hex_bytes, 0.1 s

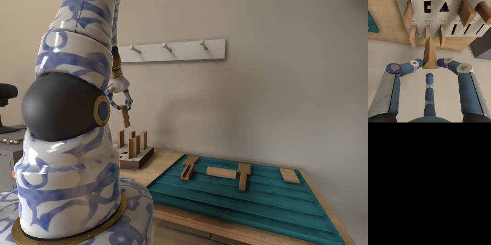R -270 55 840, 7 84 53, -80 -27 53, 32, tips 0 -24 147, 22 13 147, -20 12 145. Base. Camera 314, 0 15 99, 100 -3 0

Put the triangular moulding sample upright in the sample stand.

82C7FF82A8077FE7FDCA8800800800800800800800800800800800800
